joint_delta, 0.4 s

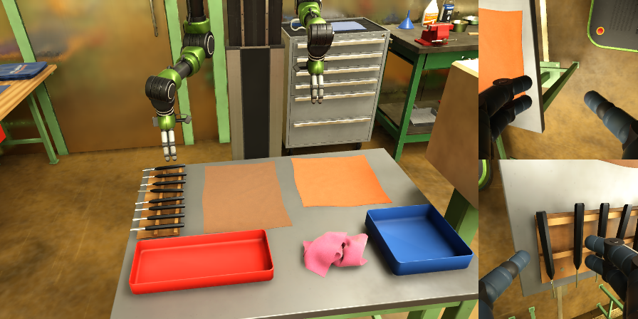R joints 14 -10 98 -9 -107 -26, 397 -298 924, 34 6 -94, 92 17 35, 58, tips 0 -39 146, 12 36 147, -12 36 147. L joints 0 -49 137 0 -109 0, 169 222 1019, 32 0 -95, -95 0 -32, 55, tips 0 37 146, 12 -36 147, -12 -36 147. Torso joints 838. Base. Camera 1425 -12 1560, -84 -4 -54, -3 100 -4

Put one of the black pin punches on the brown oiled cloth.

R498512476495496502484t500510500i500492500m500492500 L500500500500500500501t500500500i500500500m500500500
